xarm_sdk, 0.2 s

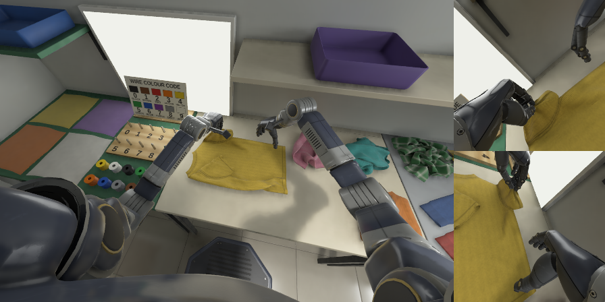R 593 -70 838, -12 -12 -99, 70 69 -17, 88, tips 15 -5 124, 21 98 125, 4 98 125, -12 99 121, -27 97 106. L 603 154 843, 25 -4 -97, -96 14 -26, 0, tips 17 -46 122, 21 -59 126, 4 -53 123, -13 -50 122, -28 -52 109. Base. Head 11 55. Camera 105 14 1410, 56 11 -82, 20 -98 0
right.set_servo_cartesian([593.0, -69.8, 838.1, -170.1, -0.2, 134.7])
right.set_gripper_position(782)
right.move_thumb(15.2, -5.0, 124.4)
right.move_index(20.9, 98.4, 125.2)
right.move_middle(3.9, 98.3, 125.3)
right.move_ring(-12.1, 99.1, 121.4)
right.move_little(-27.5, 96.7, 106.2)
left.set_servo_cartesian([602.6, 154.0, 842.8, -165.1, 0.0, -98.4])
left.set_gripper_position(0)
left.move_thumb(16.9, -45.7, 121.5)
left.move_index(20.7, -59.0, 126.5)
left.move_middle(3.7, -52.7, 123.5)
left.move_ring(-12.7, -50.1, 121.8)
left.move_little(-27.8, -52.1, 109.5)
base.move(0.0, 0.0, 0.0)
head.move(11.3, 54.9)

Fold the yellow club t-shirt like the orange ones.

right.set_servo_cartesian([593.1, -69.9, 837.9, -170.1, -0.2, 134.7])
right.set_gripper_position(779)
right.move_thumb(15.4, -4.5, 124.1)
right.move_index(20.8, 98.7, 125.2)
right.move_middle(4.0, 98.5, 125.3)
right.move_ring(-12.2, 99.7, 121.5)
right.move_little(-27.8, 99.2, 104.6)
left.set_servo_cartesian([597.9, 153.9, 846.2, -164.1, -0.1, -97.9])
left.move_thumb(18.4, -63.9, 112.3)
left.move_index(19.6, -40.8, 119.1)
left.move_middle(4.5, -49.4, 122.0)
left.move_ring(-12.7, -50.8, 121.8)
left.move_little(-27.7, -52.5, 109.5)
